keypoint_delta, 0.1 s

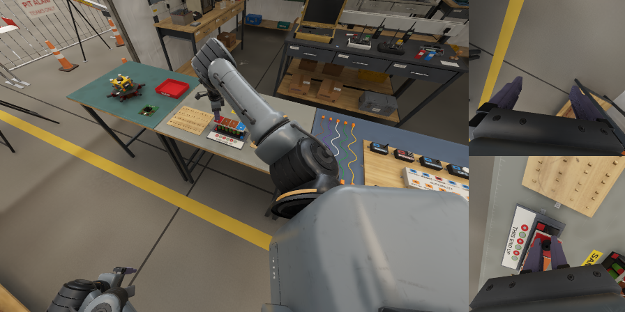R -101 615 706, 0 100 0, -17 0 98, 19. L -375 696 -71, 0 100 0, -8 0 -100, 94. Base. Head -85 55. Camera 716, 0 82 57, 100 0 0

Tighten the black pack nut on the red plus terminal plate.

R501500500488500519512500481 L500500500 B500500500 E500500
